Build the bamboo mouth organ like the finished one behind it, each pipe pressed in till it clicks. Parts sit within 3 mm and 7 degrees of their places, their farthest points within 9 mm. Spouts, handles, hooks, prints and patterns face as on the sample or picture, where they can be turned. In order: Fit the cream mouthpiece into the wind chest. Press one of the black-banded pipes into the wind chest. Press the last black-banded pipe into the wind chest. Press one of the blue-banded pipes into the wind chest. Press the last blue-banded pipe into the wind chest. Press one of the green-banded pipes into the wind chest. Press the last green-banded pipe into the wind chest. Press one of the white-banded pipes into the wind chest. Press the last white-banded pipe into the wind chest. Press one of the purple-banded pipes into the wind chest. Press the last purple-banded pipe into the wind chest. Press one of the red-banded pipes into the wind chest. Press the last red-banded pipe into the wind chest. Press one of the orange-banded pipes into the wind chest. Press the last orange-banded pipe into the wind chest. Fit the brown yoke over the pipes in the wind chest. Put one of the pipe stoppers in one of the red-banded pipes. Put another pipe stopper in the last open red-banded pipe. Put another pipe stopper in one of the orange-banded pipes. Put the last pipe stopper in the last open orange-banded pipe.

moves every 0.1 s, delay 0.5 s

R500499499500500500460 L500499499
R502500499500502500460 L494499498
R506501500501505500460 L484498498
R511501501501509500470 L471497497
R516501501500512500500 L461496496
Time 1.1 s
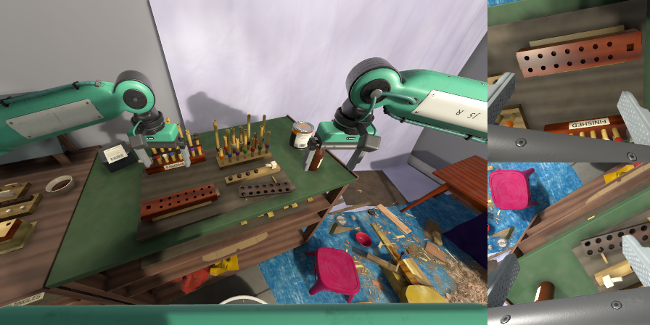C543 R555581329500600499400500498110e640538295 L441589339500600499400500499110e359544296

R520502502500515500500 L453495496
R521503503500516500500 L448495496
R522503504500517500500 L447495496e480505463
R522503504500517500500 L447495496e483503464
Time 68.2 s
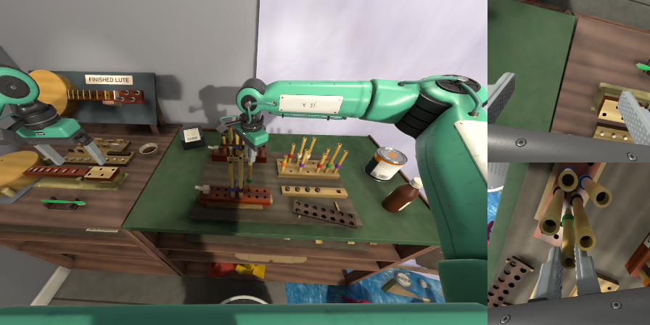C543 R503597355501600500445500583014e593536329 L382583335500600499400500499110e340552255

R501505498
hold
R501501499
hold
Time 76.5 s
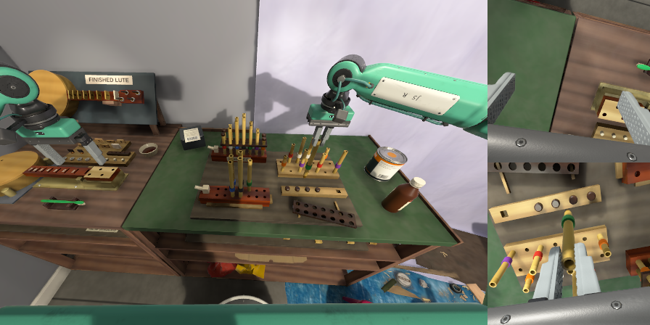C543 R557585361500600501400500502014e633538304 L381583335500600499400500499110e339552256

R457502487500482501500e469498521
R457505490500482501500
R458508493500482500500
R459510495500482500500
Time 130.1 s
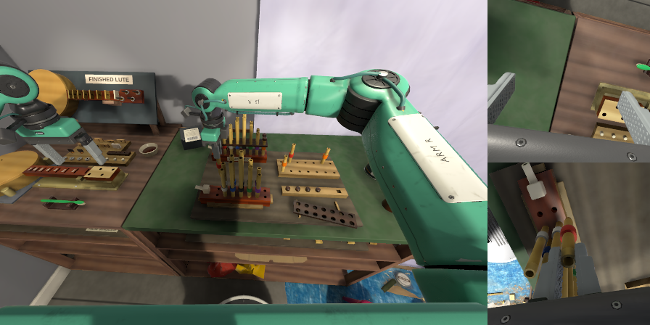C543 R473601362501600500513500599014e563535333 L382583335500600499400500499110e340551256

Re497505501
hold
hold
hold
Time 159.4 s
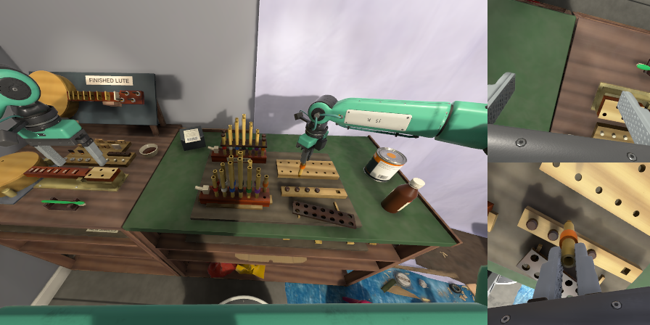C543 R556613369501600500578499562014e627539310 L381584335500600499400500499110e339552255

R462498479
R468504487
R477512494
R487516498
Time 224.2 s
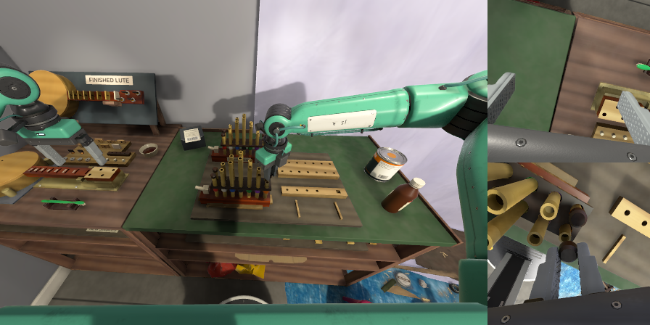C543 R521611347501600500579499562019e607531322 L382584335500600499400500499110e340552255

R501500499
R502502499
R502503498
R502503498
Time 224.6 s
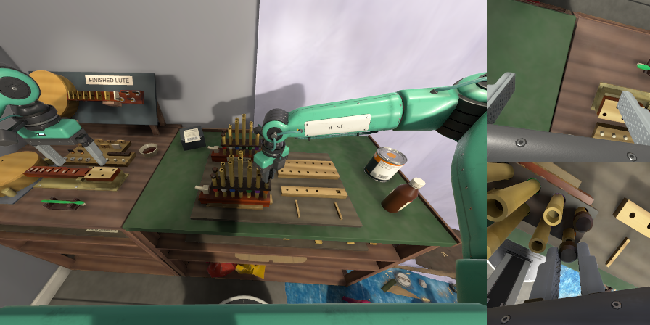C543 R520613347501600500579500562019e606532322 L382584335500600499400500499110e339552255

R501503499
R501503499
R501503499
hold
hold
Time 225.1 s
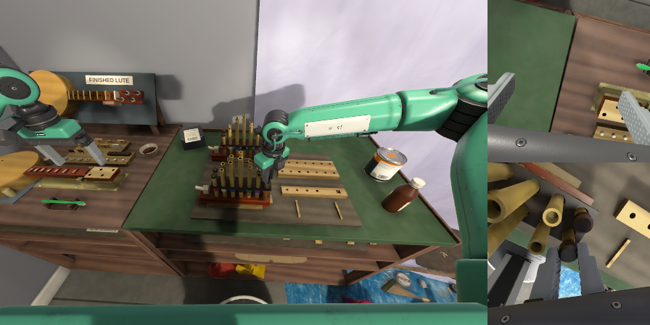C543 R520614347501600500579499562019e606533322 L382584335500600499400500499110e340552255

hold
R501503499
R501505499
R501508499
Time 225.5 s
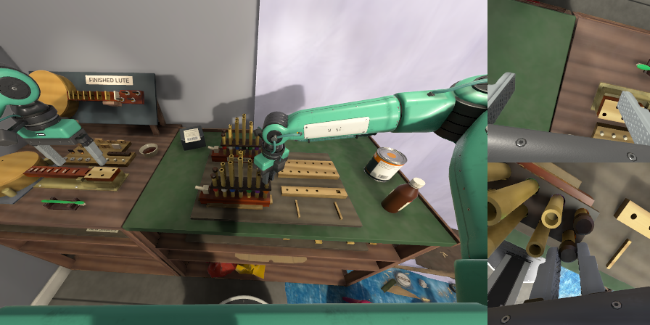C543 R520616347501600500579499562019e606534323 L382584335500600499400500499110e340552255

R501510499
R501511499
R501512499
R501513499
R502512499
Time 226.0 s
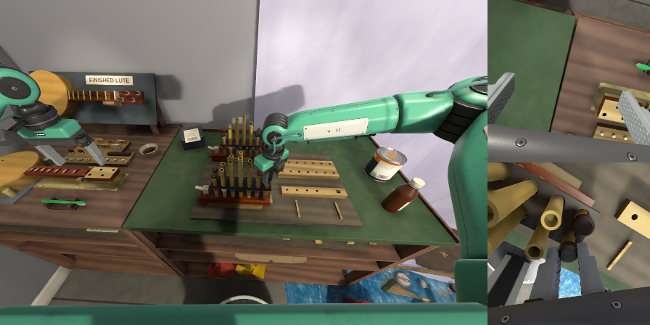C543 R520617347501600500579499562019e606534323 L382584335500600499400500499110e340552256

R502508499
R501503499
R501502499
hold
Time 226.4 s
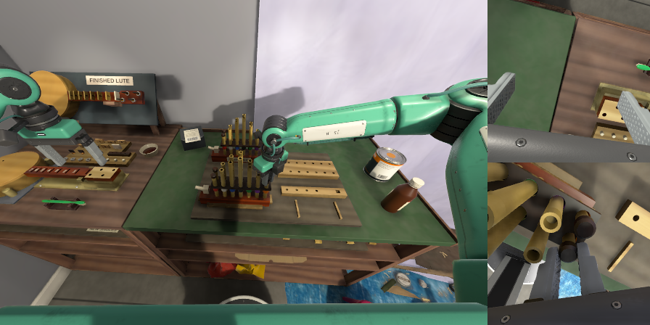C543 R520618347501600500579499562019e606535324 L382584335500600499400500499110e339552256

hold
hold
R501502499500500500510
R501501499
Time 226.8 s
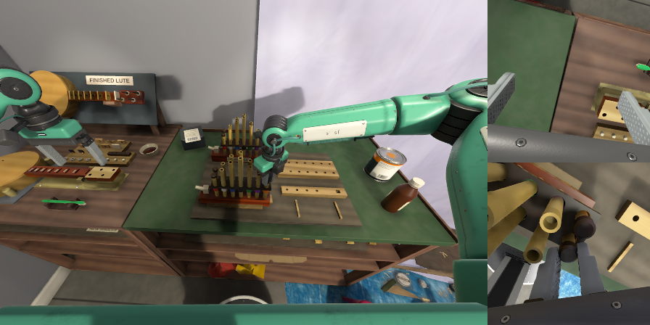C543 R520618347501600500579499562019e606535324 L382584336500600499400500499110e340552256

R501499499
R501496499
R501490498
R502484498
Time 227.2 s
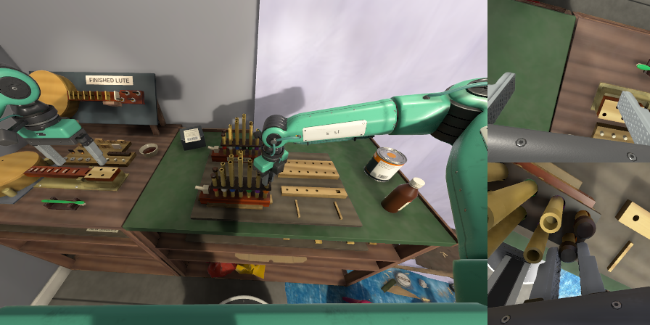C543 R520618347501600500579499562019e606535323 L382584335500600499400500499110e339552256

R507479496
R512476493e512487490
R517472490e516485486
R521470488e521487483
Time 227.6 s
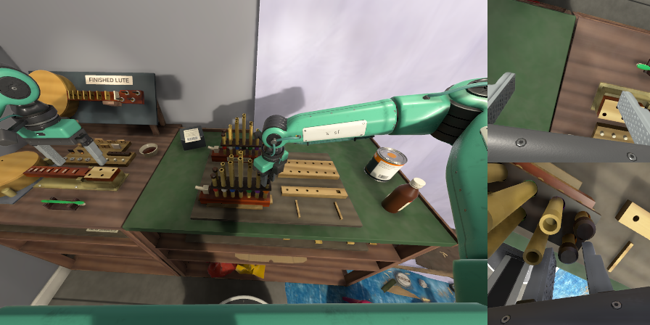C543 R520618347501600500579499562029e606535323 L382584335500600499400500499110e340552255

R522473489e521491483
R522480489e520494484
R522491489499499500500e519500486
R522499491e518503487
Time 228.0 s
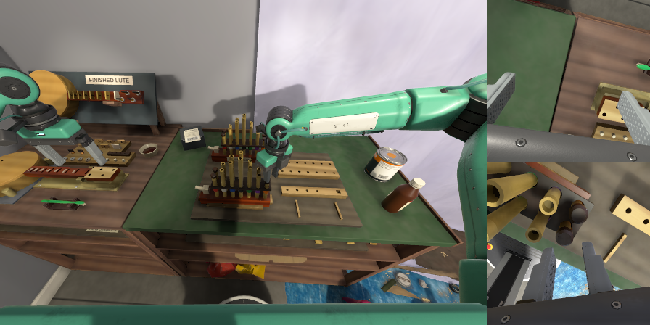C543 R522610345501600500579499562029e609531320 L382584335500600499400500499110e340552255

R517507493
R510510496
R505507497
hold
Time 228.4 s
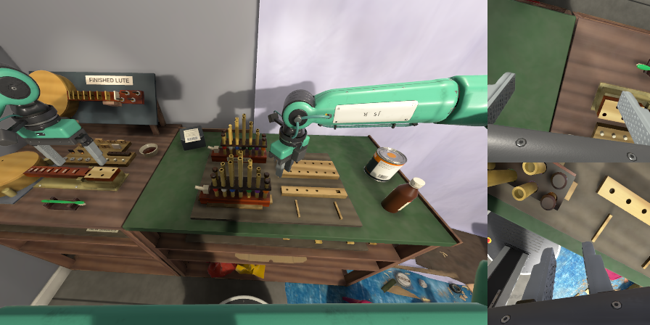C543 R531598341501600500579499562029e618526313 L382583335500600499400500499110e339552256

hold
hold
hold
hold
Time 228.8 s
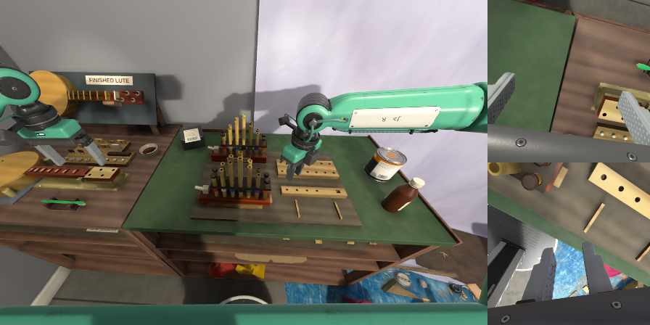C543 R538600339500600499578500562029e624528309 L381583335500600499400500499110e339552256

hold
hold
hold
hold
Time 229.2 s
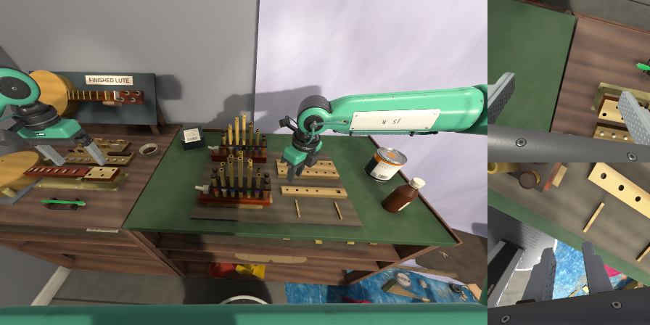C543 R538601338501600499578500562029e625528308 L381584335500600499400500499110e339552256

hold
hold
hold
hold
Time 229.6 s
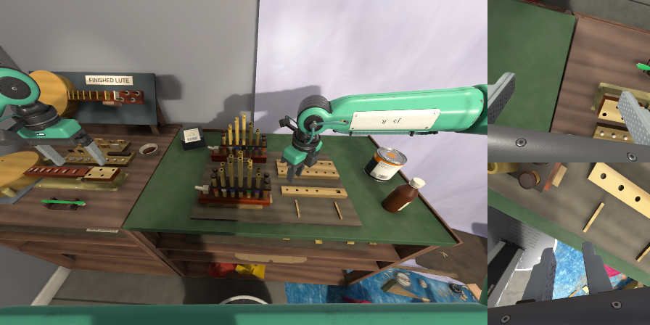C543 R538601338501600499578500562029e625528308 L381584335500600499400500499110e339552255

done
